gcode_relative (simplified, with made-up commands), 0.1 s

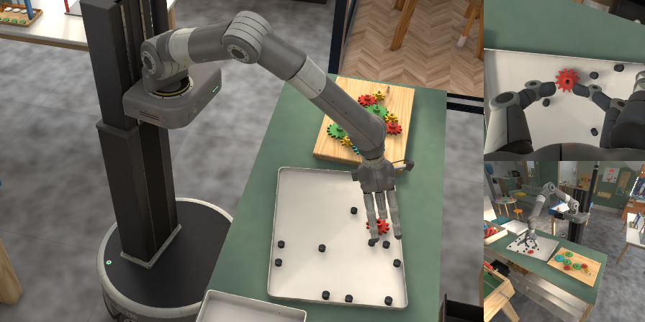R 758 -4 78, 26 8 -96, 39 -92 3, 27, tips 0 -26 158, 30 124 157, 0 24 160, -30 124 157. Base. Camera 950 -1252 1350, -34 66 -67, 89 46 0

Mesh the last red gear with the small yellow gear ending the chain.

G91 G1 X1.3 Y-2.7 Z-7.0 A0.4 B0.2 C-0.3 S27.3
